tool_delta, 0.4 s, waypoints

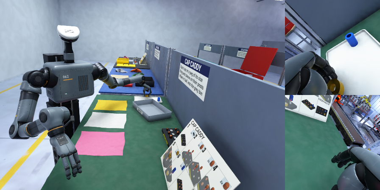R -277 534 581, 0 100 0, 74 0 -67, 96, tips 17 -13 122, 29 106 123, 6 107 125, -18 107 121. L 88 623 1796, -1 100 1, -96 0 -27, 31, tips 17 -22 123, 26 -69 124, 6 -70 125, -13 -41 58. Base. Camera 665, 2 33 94, 100 -6 0

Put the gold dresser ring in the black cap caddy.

R499500500t500500500 L546505447501501500485t501490498i500504499m500506498r500499499 B500500500
